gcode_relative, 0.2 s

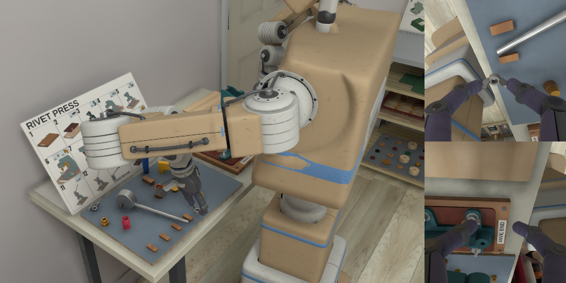R 248 -280 98, 3 24 -97, -99 17 1, 45, tips 0 -31 146, 0 30 146. L 259 145 66, -10 -22 -97, 91 -41 0, 29, tips 0 22 146, 0 -23 146. Base. Camera -170 881 853, 38 -74 -56, -89 -46 0

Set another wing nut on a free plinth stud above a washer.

T1 G91 G1 X0.0 Y0.0 Z0.0 A0.0 B0.0 C0.0 S44.7
T2 G91 G1 X-0.3 Y-0.7 Z13.5 A0.0 B0.0 C0.0 S14.1
